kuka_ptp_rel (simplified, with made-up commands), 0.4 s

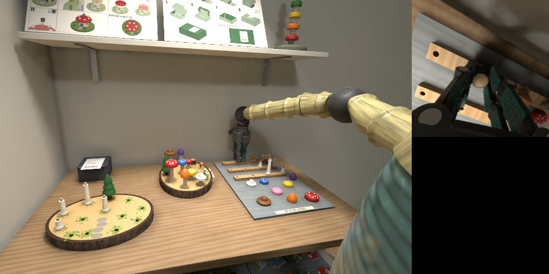R joints 104 30 50 52 -59 -74 12, 987 -394 50, 0 0 -100, 0 -100 0, 24. Torso joints 598. Base. Camera 99 239 480, 86 -42 -29, -42 -90 4

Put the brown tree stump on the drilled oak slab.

PTP_REL {A1 0.90, A2 -0.01, A3 -0.18, A4 -0.02, A5 0.34, A6 -0.77, A7 -0.14}
GRIP(0.1)
